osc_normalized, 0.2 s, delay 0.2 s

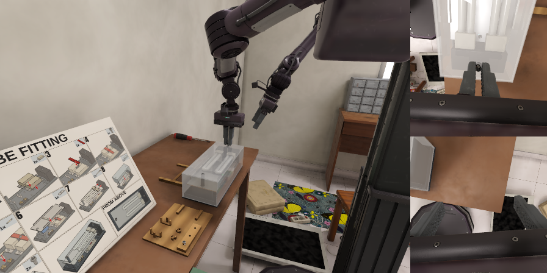R 332 -288 153, 40 11 -91, 26 -97 0, 104. L 399 -111 110, -1 0 -100, 100 0 -1, 8. Base. Camera 137 723 454, 37 -86 -35, -91 -41 2

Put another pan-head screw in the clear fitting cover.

[0.000, 0.000, 0.000, 0.000, 0.000, 0.000, -0.88, 0.003, -0.002, -0.003, 0.000, 0.001, -0.588, 1.00, 0.000, 0.000, 0.000]
